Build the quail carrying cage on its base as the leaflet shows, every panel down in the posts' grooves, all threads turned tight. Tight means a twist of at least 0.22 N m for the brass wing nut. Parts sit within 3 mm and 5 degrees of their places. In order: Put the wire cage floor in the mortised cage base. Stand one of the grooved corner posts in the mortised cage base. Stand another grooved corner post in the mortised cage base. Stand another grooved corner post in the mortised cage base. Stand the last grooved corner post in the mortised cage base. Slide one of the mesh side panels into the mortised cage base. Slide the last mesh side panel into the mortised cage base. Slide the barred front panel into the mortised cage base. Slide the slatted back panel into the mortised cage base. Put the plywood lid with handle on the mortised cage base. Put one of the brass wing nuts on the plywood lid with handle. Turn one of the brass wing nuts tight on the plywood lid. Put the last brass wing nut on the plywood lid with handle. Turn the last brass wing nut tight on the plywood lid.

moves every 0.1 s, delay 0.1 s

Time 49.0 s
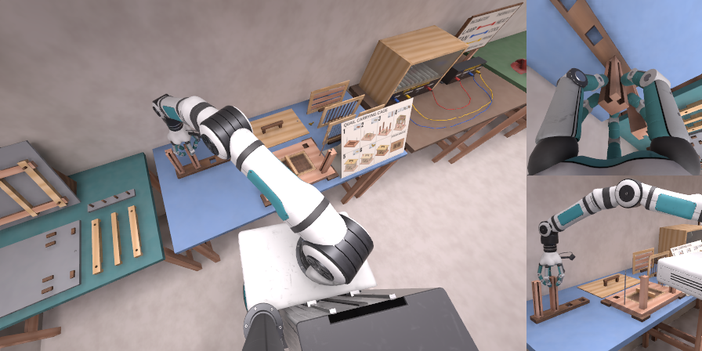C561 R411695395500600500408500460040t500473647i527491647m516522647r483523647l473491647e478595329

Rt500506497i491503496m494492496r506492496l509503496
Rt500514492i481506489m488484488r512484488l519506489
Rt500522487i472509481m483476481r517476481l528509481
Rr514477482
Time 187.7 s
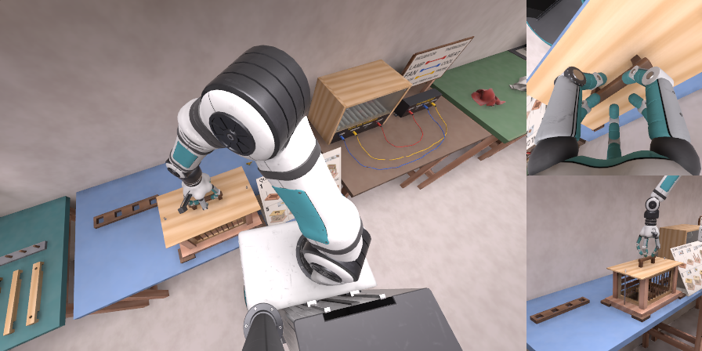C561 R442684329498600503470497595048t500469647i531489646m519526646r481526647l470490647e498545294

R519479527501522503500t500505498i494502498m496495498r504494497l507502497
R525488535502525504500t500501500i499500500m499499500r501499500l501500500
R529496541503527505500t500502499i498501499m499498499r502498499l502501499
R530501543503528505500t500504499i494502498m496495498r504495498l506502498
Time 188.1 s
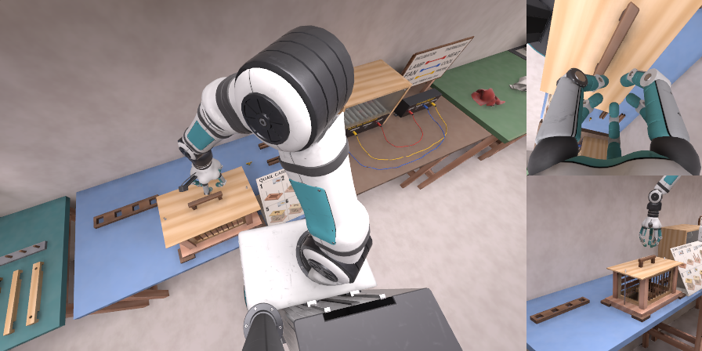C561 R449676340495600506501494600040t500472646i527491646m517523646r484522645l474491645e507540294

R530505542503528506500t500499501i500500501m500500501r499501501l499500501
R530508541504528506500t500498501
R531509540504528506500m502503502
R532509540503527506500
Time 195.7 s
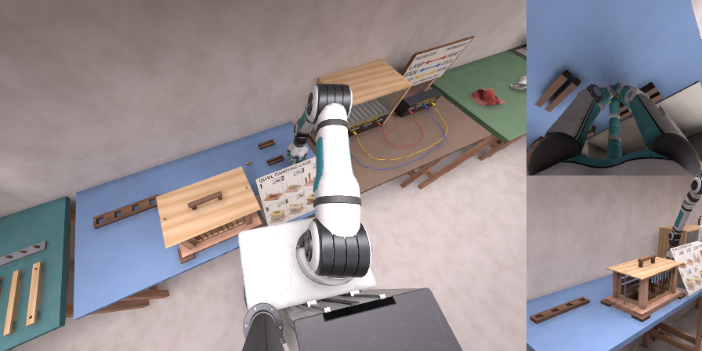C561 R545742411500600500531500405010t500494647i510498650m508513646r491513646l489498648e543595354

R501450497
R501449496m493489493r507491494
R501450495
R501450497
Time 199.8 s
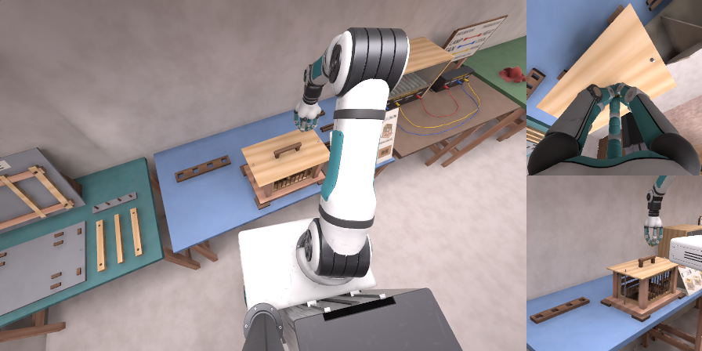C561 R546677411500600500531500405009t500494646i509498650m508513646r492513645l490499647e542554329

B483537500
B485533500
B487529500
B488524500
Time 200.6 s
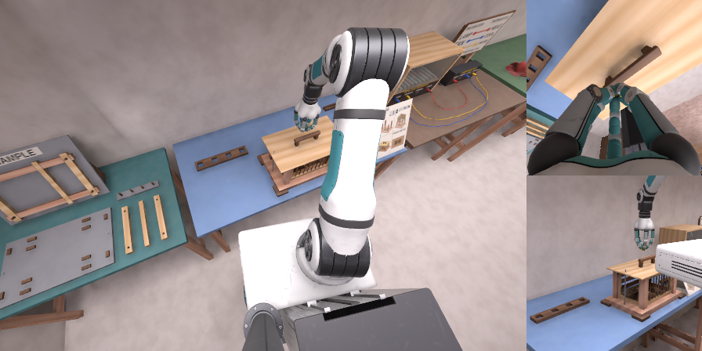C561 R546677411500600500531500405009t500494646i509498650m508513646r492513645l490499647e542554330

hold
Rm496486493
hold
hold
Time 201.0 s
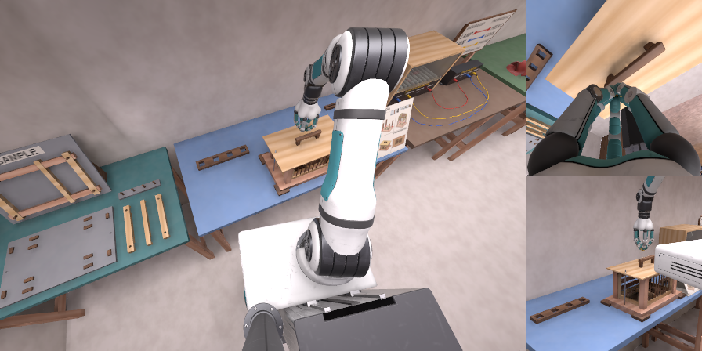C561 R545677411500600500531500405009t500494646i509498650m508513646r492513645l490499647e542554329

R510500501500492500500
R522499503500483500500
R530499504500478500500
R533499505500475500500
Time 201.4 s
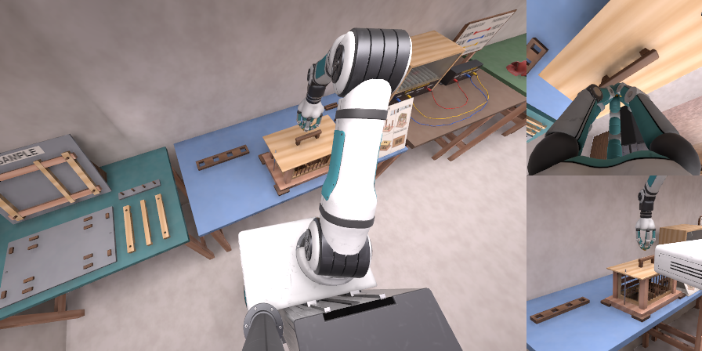C561 R550676412500600500543500410009t500494646i509498650m509513646r492513645l490499647e544555330

R534499506500473500500
R534500507501472500500
R534502508501473500500
R534504510500473499500
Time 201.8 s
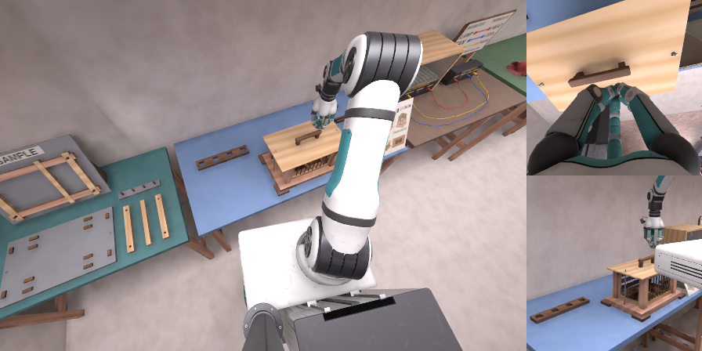C561 R565676415500600500575500434008t500494646i509498650m509513646r492513645l490499647e550557331

R532506512500473499500m495486492
R531508514500473500500
R530509516500472500500
R528510517500473500500
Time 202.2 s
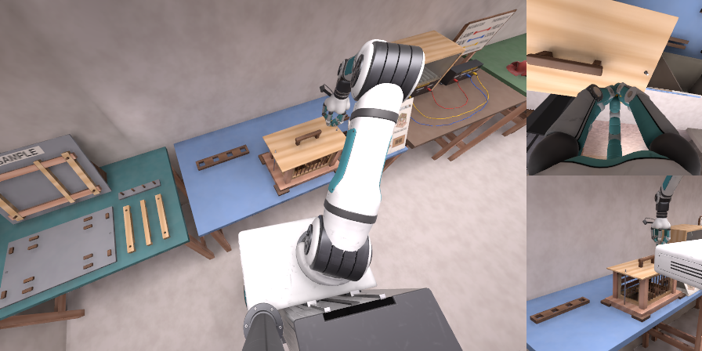C561 R580678421500600500596500470008t500494646i509498650m509513646r492513645l490499647e557564336

R525509516501476500500
R521508513501479500500
R516506509501484499500
R510504506501490499500
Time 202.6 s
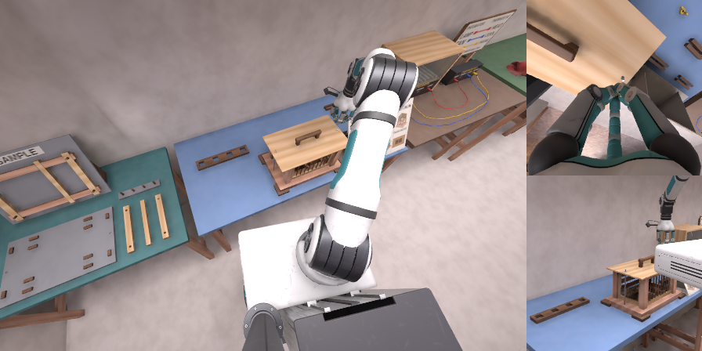C561 R591682428499600500600501508008t500494646i509498650m509513646r492513645l490499647e563574341

R505501503500495500500
R502501500500498500500
hold
hold
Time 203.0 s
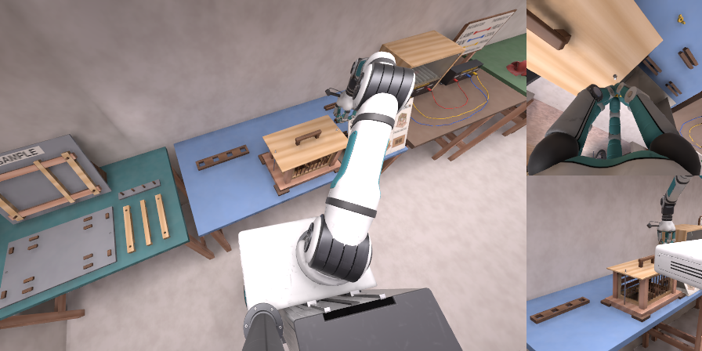C561 R594683430500600500598500518008t500494646i509498650m509513646r492513645l490499647e564577343

Rr504495497
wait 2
R502510493
R504519488
R508521489
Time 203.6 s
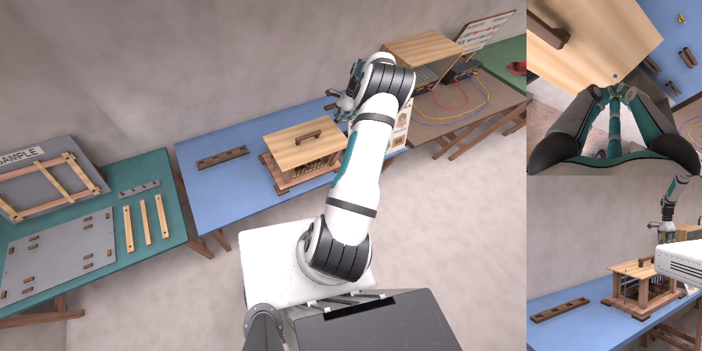C561 R594684429500600500598500518008t500494646i509498650m508513646r492513645l490499647e564577342

R510517492
R513511497
R515504503
R517501505
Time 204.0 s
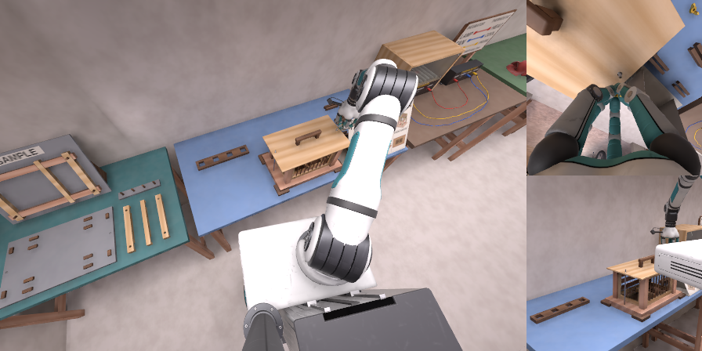C561 R598692426500600500598500518008t500494646i509498650m509513646r492513645l490499647e567579343

R516501506
R513501505
R509500503
R505500501
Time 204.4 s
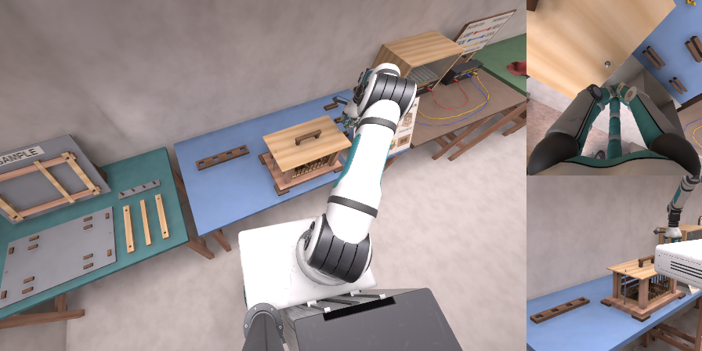C561 R604692428500600500598500518008t500494646i509498650m509513646r492513645l490499647e570584344

hold
hold
hold
R490500499
R480500499
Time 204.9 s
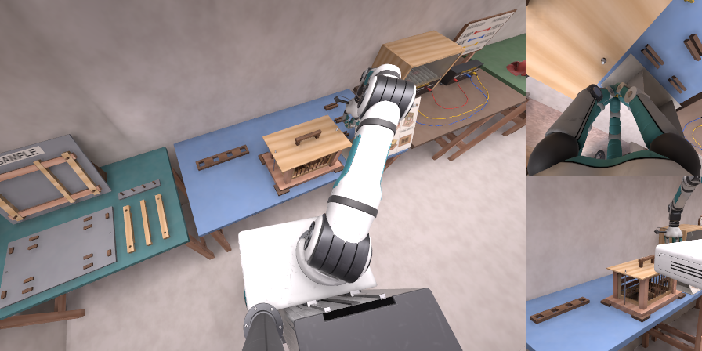C561 R606692429500600500598500518008t500494646i509498650m509513646r492513645l490499647e571585344

R475499500
R476500500
R482502500
R489503500
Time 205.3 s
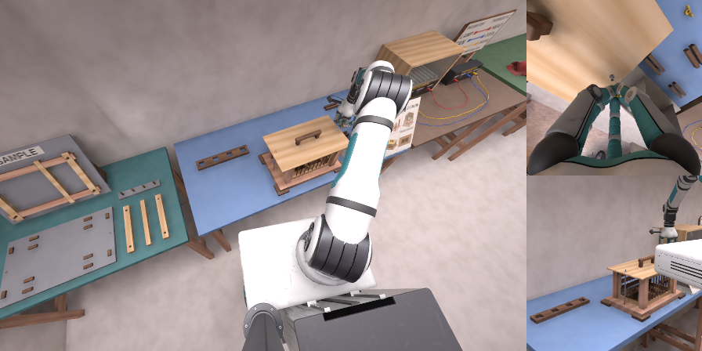C561 R597692429500600500598500518008t500494646i509498650m509513646r492513645l490499647e566582345

R495505499
R498507498
R500508498r503495497
R500507499
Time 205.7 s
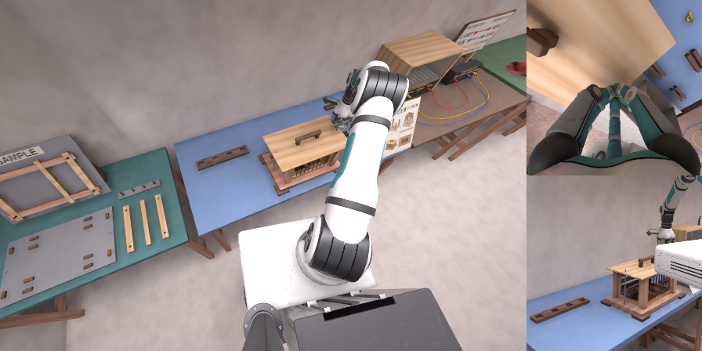C561 R594694429500600500598500518008t500494646i509498650m509513646r492513645l490499647e565582345

hold
hold
hold
R500503499
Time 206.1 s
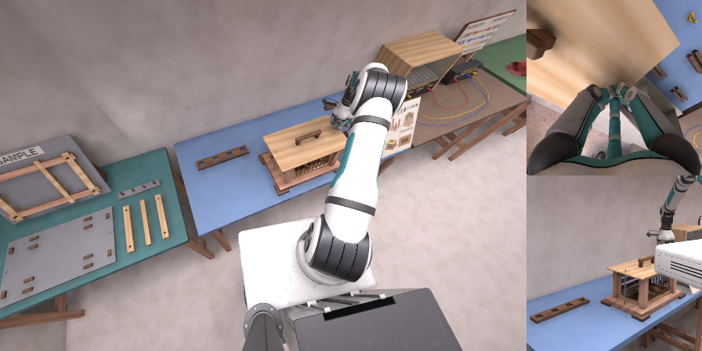C561 R594696429500600500598500518008t500494646i509498650m509513646r492513645l490499647e565583345

R500505499
R500505499
R501505499500503500500
R501505500500517500500
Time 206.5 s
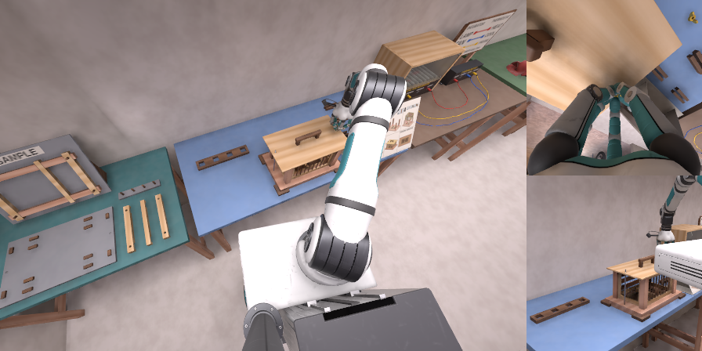C561 R594697430500600500598500517008t500494646i509498650m509513646r492513645l490499647e565584346

R500504500500531500500r503496498
R500504500500537500500
R501504501500539501500m494486491
R501504500500539501500
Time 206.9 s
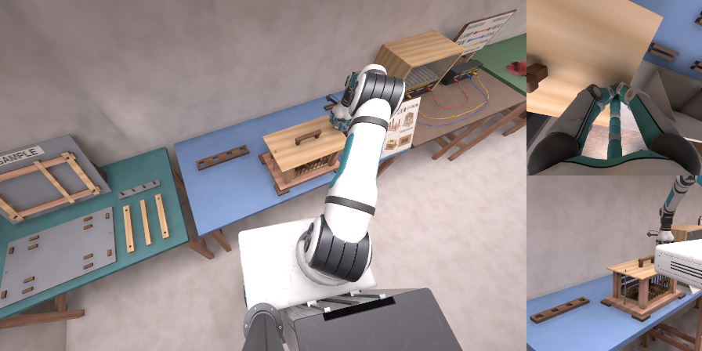C561 R594697430500600500596500472008t500494646i510498650m509512646r493513645l490499647e565585346

R501504500500539500500
R501504500500539500500
R502504500501539500500
R502504500501539500500
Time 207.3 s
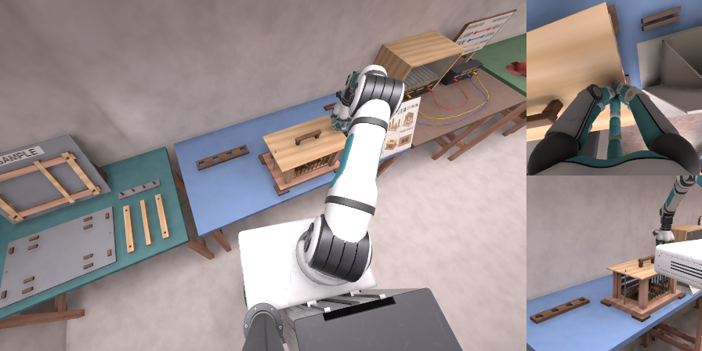C561 R594697431499600500564500423008t500494646i509498650m509512646r493513645l490499647e565586347

R502504500500539500500
R502504499500539500500
R502504499500536499500
R501504499500522499500r502495498
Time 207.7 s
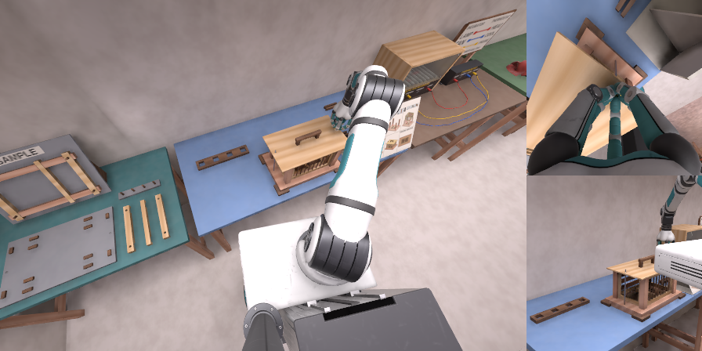C561 R595697431499600500517500401008t500494646i509498650m509512646r493513645l490499647e566586347

R500504499500508500500
hold
hold
R500503499t500504498i491503495m497493496r501497499l507501496
R500502499t500501500i499500500m500499500r501500500l501500500
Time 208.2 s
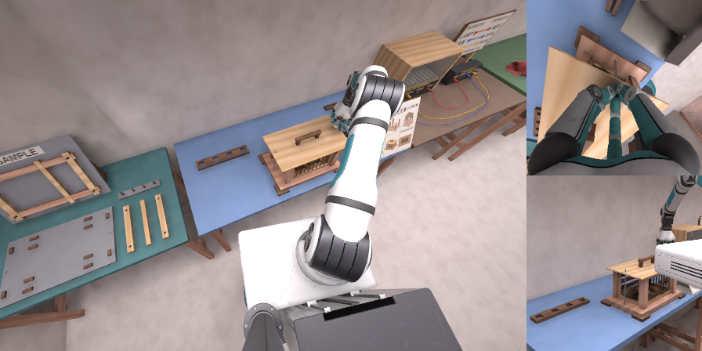C561 R595697431499600500497500400008t500494646i509498650m509512646r493513645l490499647e566586347

Rt500499500i501500499m501500500r500501500l499500500
Rm501500500r499501500
R500501498t500499499i501500498m500500499r498501500l500500499
Rm500500499r498501500l500500499
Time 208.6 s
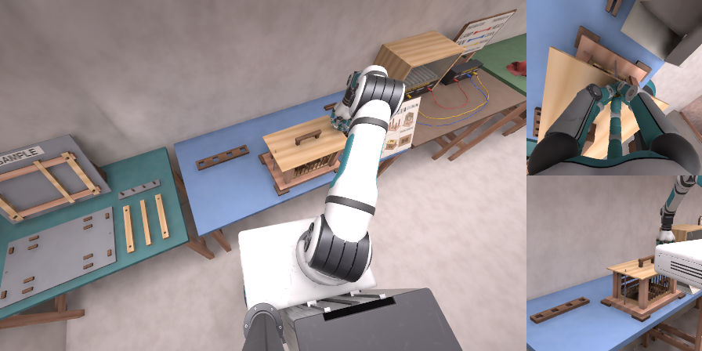C561 R595697431499600500497500400011t500492647i511497650m510514647r494514645l488498648e566586347

Rt500496499i504499498m503504499r495504500l496499499
Rt500489501i510497497m506508500r490509502l493497499
Rt500487501i514496496m507510501r487513502l490495499
R500500499t500486501i517495496m507510501l489495500
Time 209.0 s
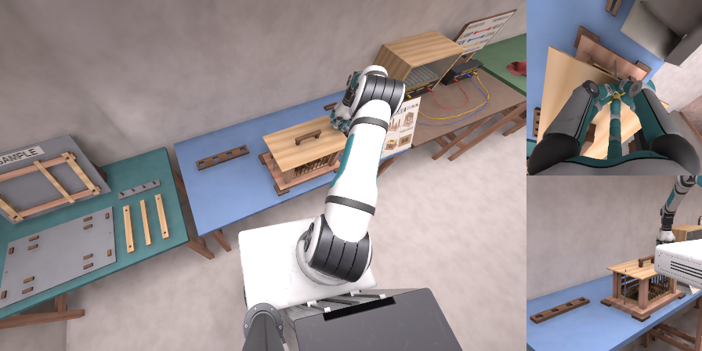C561 R595697431500600500497500400020t500488646i515495648m512517646r489518645l485497647e566586346

Rt500488500i514496499m507510501r492509501l489495500
Rt500488499i509497501m507510500r494508500l489496500
Rt500488499i507497502m507510500r494509500l489496500
Rt500488500i508497502m507510500r493510500l489496500
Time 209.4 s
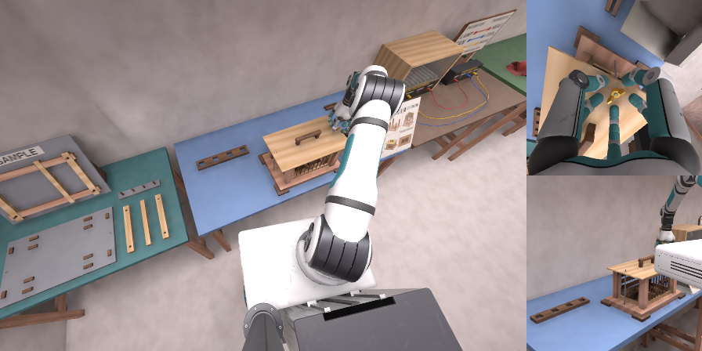C561 R595697431500600500497500400051t500471647i531490645m521528647r478530647l473491646e566586347

Rr495507500l491497500
Rt500495500m503503500r497503500
Rm501500500r499500500
R500500494m499498500r501499500
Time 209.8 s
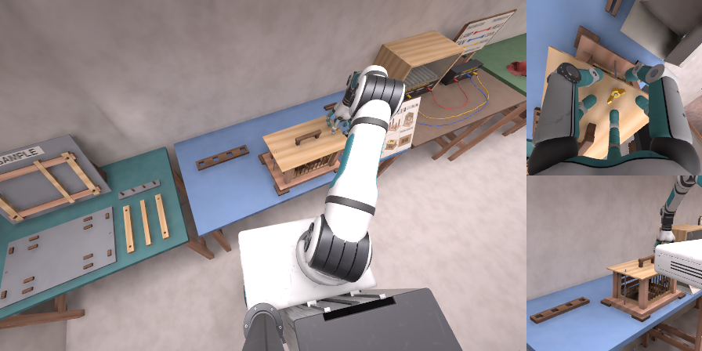C561 R595697431500600500497500400073t500460647i537488647m527537647r472538647l463488646e566586347

R500500486r502498500
R500499482m498498500r502498500
R499498482m498498500r502497500
R504499486m498497500r502497500
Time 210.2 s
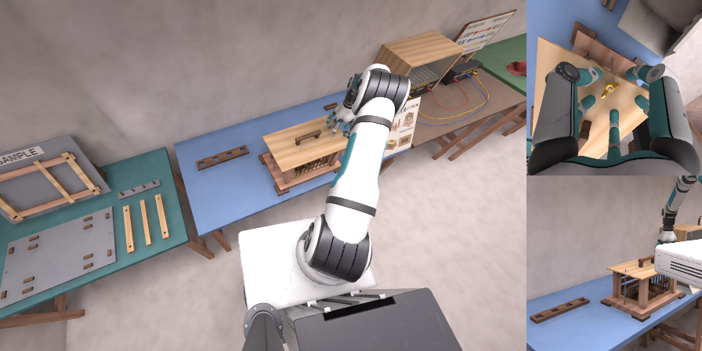C561 R595697426500600500497500400072t500459646i538488647m526536647r473537647l461487646e566582345

R510500490r502497500
R512501490
R509501487
R502501484
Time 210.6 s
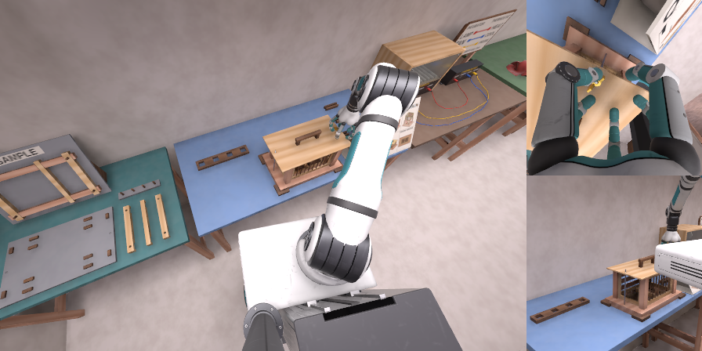C561 R598697422500600500497500400067t500459646i538488647m525533647r475534647l461487646e567578342

R495500483t500503500
R489500486
R485501491t500505499
R483501498t500505499
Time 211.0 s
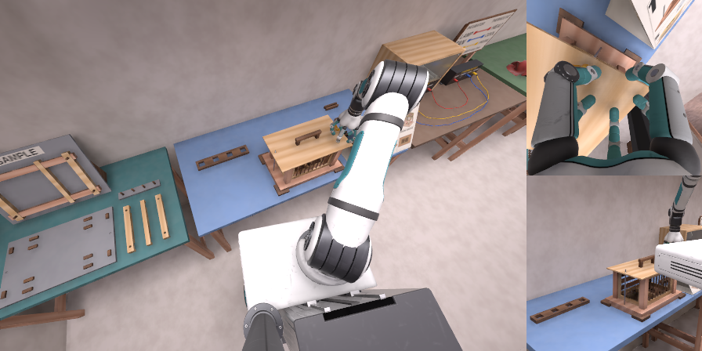C561 R597697415500600500497500400068t500456647i538488647m524533647r476534647l461487646e567573339

R483501505
R487501511
R492501515
R500500516t500497501
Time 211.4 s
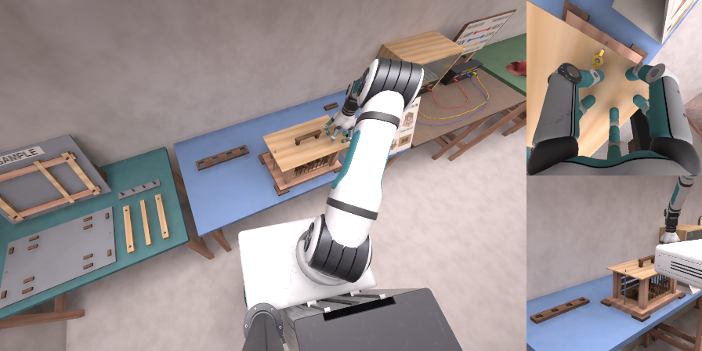C561 R591697417500600500496500400064t500463646i538488647m524533647r476534647l461487646e564573341

R507501515
R513501511t500494501
R516501505t500493501
R517501498t500494501
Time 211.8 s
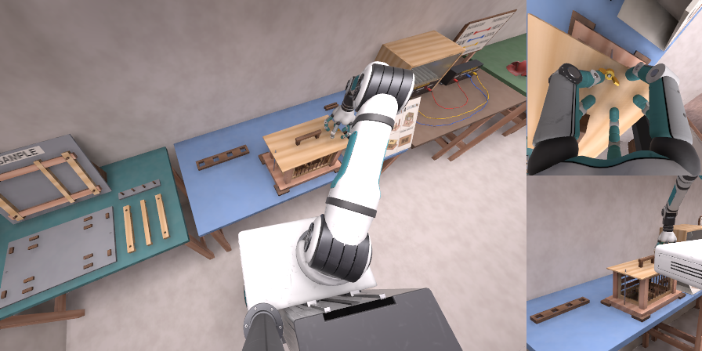C561 R593697423500600500497500400064t500463646i538488647m524533647r476534647l461487646e565579343

R516500492t500496501
R512500486
R506500482
R497501482t500503499
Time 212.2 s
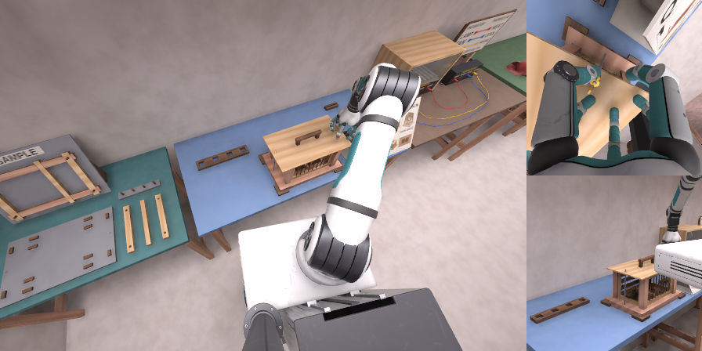C561 R599697421499600500497500400069t500455647i538488647m524533647r476534647l461487646e568578342

R491501484t500504499
R486501489t500506499
R483500495t500506499
R482501503t500506499
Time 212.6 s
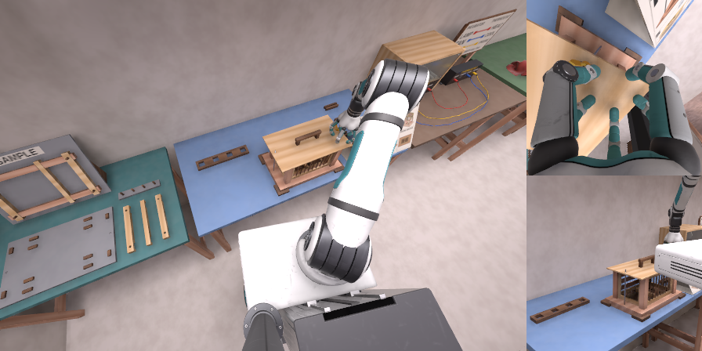C561 R596697415500600500497500400069t500455647i538488647m524533647r476534647l461487646e566573339

R485501510t500504499
R491501514
R497500517t500499500
R504501515t500496501
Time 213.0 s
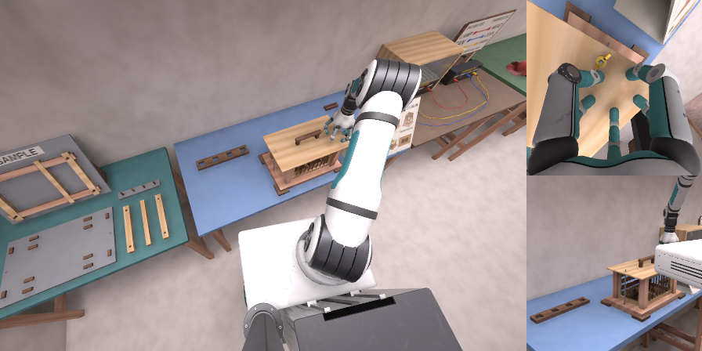C561 R591697418500600500496500400063t500463645i538488647m524533647r476534647l461487646e564574341

R510501513t500494502
R515501507t500493502
R518501501t500492502
R517501494
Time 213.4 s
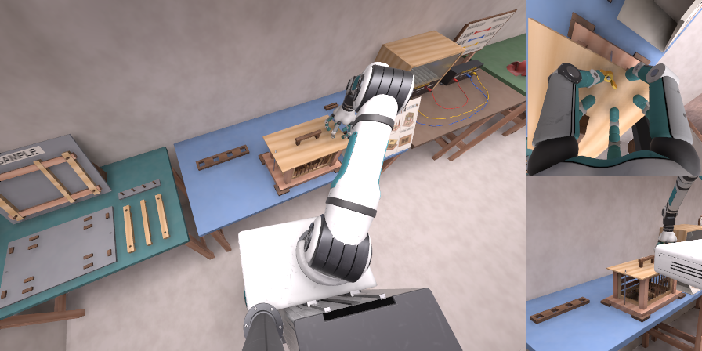C561 R594697424500600500497500400064t500462646i538488647m524533647r476534647l461487646e566579343

R514500487t500497501
R507500483
R500501482t500502500
R493501484t500504499
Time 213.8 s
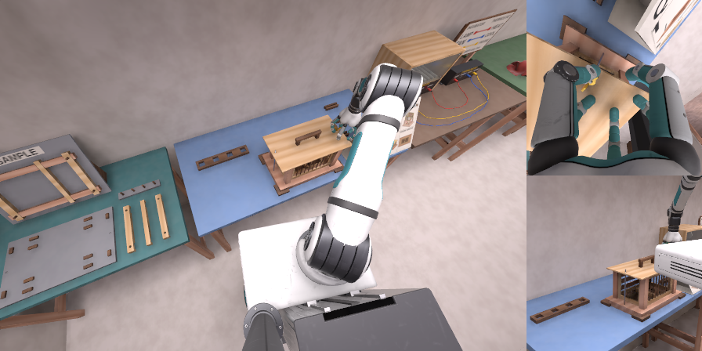C561 R599697419500600500497500400070t500454648i538488647m524533647r476534647l461487646e568577341

R488501487t500506499
R484501494t500507498
R482501500t500507498
R484500507
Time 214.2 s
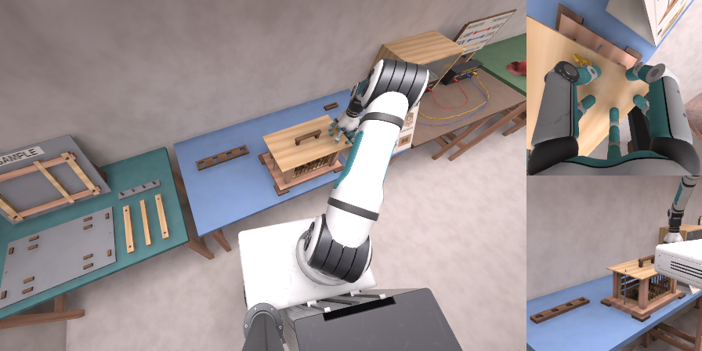C561 R596697415500600500496500400069t500456648i538488647m524533647r476534647l461487646e566573339

R488500513
R495501516
R502501516t500497501
R509501513t500495502
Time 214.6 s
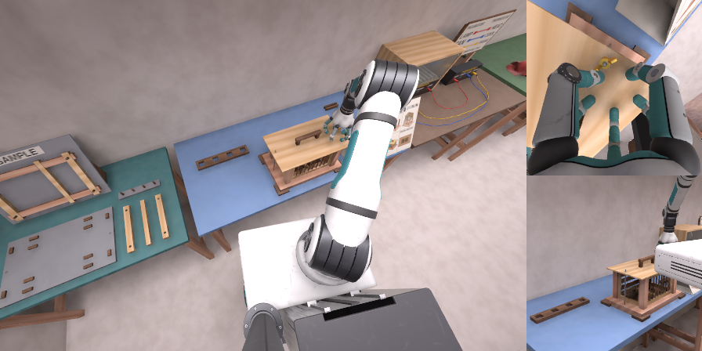C561 R590697420500600500497500400063t500464645i538488647m524533647r476534647l461487646e564575342

R514501510t500494502
R512501505t500493502
Rt500494502
R502500500t500496501
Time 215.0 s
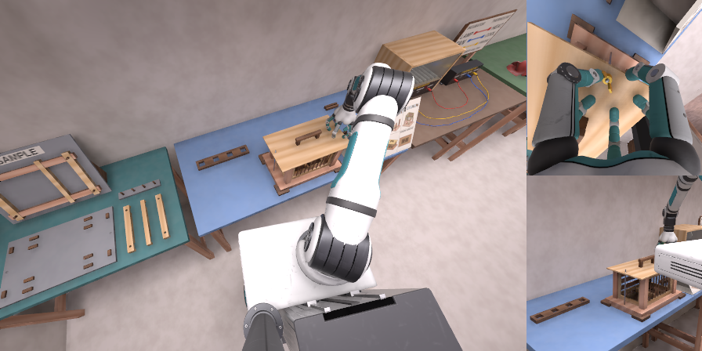C561 R594698424499600500497500400066t500460646i538488647m524533647r476534647l461487646e566580344

hold
hold
R506500496
R512500493t500501500
